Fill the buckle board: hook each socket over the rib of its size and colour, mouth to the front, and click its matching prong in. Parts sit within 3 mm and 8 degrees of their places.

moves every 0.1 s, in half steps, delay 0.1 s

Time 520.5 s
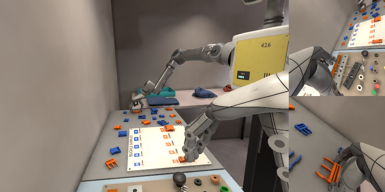C514 R484601541500600500400500496051t513517634i526585635m507585635r489546560e575495560 L537539296500600500574500433104t509510633i525388635m506387635r489387631e641484265

R504470499500498500500t504546484
R505456497500496500500t504546484
R511450490500486500500t504546484
R519450482500470500500t504546484
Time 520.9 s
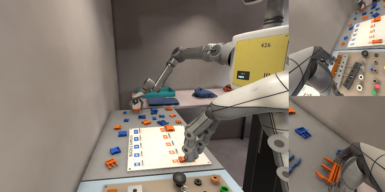C514 R484596541500600500400500495051t513517634i526585635m507585635r488546560e576490561 L537539296500600500574500433104t509510633i525388635m506387635r489387631e641484265

R528460472500452500500t504546484
R537472460500438500500t504546484
R543484456500428500500t504546484
R546494452498424499500t504546484e486494492
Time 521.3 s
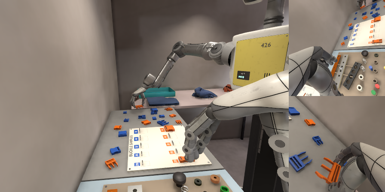C514 R489587535500600501407500463051t513517634i526585635m507585635r488546560e577480560 L537539296500600500575500433104t509510633i525388635m506387635r489387631e641484265

R548500453499422498500t504546484e485508494
R549504455499422498500t504546484e481514493
R546500452499422498500t504546484e474512489
R546500452501424498500t504546484
